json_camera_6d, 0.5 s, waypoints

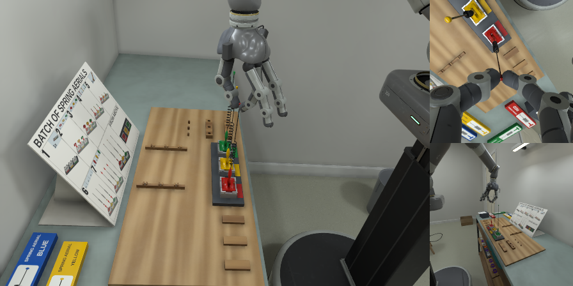R 59 -98 774, 0 83 55, 79 34 -51, 1, tips 0 -13 176, 30 97 176, 0 10 178, -30 95 176. Base. Camera 708, 8 -79 -60
{"arm": {"position": [0.059, -0.098, 0.774], "rotation": [0.616, -0.435, 0.657, 0.788, 0.343, -0.512], "gripper": 0.001, "thumb": [0.000, -0.013, 0.176], "index": [0.030, 0.097, 0.176], "middle": [0.000, 0.010, 0.178], "ring": [-0.030, 0.095, 0.176]}, "base": [0.000, 0.000, 0.000]}

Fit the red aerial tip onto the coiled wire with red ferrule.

{"arm": {"position": [0.059, -0.093, 0.778], "rotation": [0.616, -0.435, 0.657, 0.788, 0.342, -0.512], "gripper": 0.000, "thumb": [0.000, 0.005, 0.167], "index": [0.030, 0.094, 0.176], "middle": [0.000, -0.017, 0.163], "ring": [-0.030, 0.096, 0.176]}, "base": [0.000, 0.000, 0.000]}
